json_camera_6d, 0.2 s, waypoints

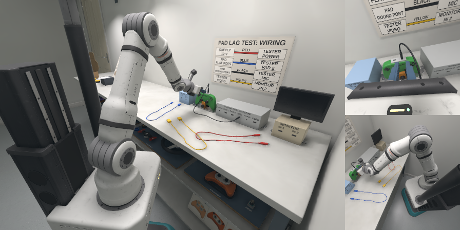R 192 -152 994, 73 8 68, 60 40 -69, 17. Base. Camera 434, -2 -90 -43
{"arm": {"position": [0.192, -0.152, 0.994], "rotation": [0.323, -0.915, -0.243, 0.604, 0.397, -0.691], "gripper": 0.017}, "base": [0.000, 0.000, 0.000]}

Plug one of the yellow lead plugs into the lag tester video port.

{"arm": {"position": [0.165, -0.136, 0.976], "rotation": [0.481, -0.818, -0.317, 0.447, 0.539, -0.714], "gripper": 0.037}, "base": [0.000, 0.000, 0.000]}
